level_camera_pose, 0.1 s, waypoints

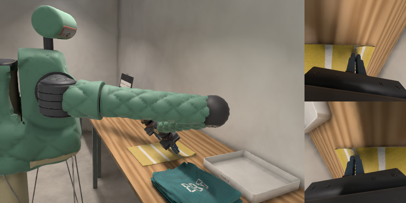R 174 596 1266, 51 82 25, -74 57 -36, 4. L 78 593 1461, 50 83 25, 74 -56 36, 4. Base. Camera 644, 1 23 97, 100 -5 0
R543649567551582525426557464004 L520648615550583525574444536004 B500500500

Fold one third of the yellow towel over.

R540654565552581526427559465000 L516653613552581526573442536000
